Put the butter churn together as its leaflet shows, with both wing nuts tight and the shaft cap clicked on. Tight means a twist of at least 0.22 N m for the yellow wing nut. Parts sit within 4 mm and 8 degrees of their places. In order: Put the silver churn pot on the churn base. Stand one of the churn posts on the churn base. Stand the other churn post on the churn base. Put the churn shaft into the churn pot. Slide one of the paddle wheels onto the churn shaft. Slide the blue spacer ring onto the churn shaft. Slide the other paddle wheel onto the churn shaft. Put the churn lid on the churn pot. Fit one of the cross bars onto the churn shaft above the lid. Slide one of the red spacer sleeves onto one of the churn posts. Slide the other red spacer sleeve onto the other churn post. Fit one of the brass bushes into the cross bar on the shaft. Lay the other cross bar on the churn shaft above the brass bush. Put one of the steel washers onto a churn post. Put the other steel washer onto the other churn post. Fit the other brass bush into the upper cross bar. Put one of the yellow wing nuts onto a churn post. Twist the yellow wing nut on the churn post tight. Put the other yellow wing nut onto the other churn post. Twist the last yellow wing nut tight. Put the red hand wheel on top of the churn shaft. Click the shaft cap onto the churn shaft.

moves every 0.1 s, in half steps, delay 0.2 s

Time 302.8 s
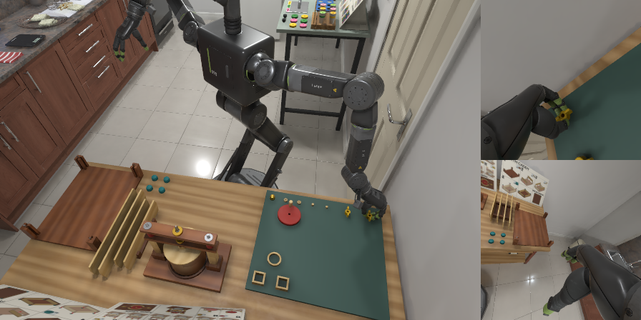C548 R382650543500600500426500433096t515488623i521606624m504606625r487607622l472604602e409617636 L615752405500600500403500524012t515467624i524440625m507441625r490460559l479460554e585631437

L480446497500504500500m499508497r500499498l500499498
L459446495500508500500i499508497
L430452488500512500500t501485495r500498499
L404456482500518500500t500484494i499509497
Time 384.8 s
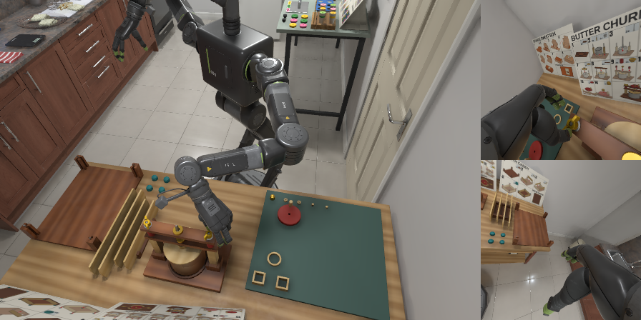C548 R382650543500600500426500433096t515488623i521606624m504606625r487607622l472604602e409618636 L475697357500600500432500573047t512485624i524424625m506424625r490460566l478461559e531652405

L513500491
L512500489500498500500t501495500
L508498487t502496500
L506498488
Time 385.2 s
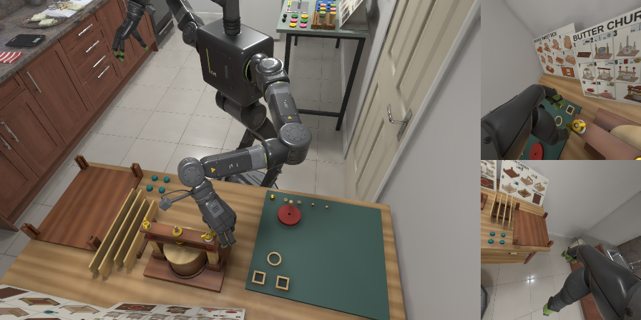C548 R382650543500600500426500433096t515488623i521606624m504606625r487607622l472604602e409618636 L478697355500600500431500573043t512482624i524424625m506424625r490460566l478461559e533652405

L504500488t502497500
L504500488t503497500
L502500486
L500498486t503497500
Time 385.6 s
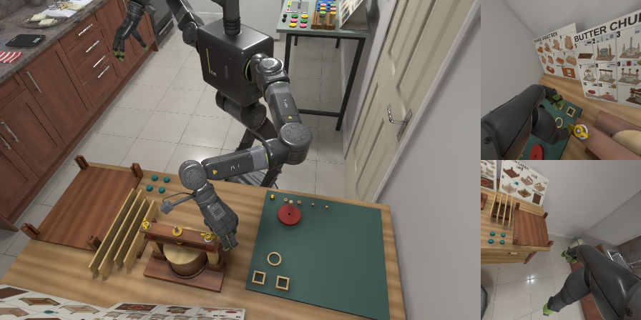C548 R382650543500600500426500433096t515488623i521606624m504606625r487607622l472604602e409618636 L478697353500600501431500573043t513482624i524424625m506424625r490460566l478461559e532652405

L497498485
L495498486
L495500486t502498500
L494500487t503498500
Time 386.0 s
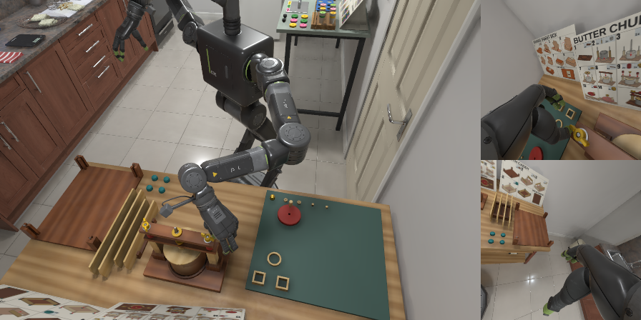C548 R382650543500600500426500433096t515488623i521606624m504606625r487607622l472604602e409618636 L478697351500600501431500573043t514482624i524424625m506424625r490460566l478461559e531652405

L492500489
L489498491
L489498491t503499500
L485498493
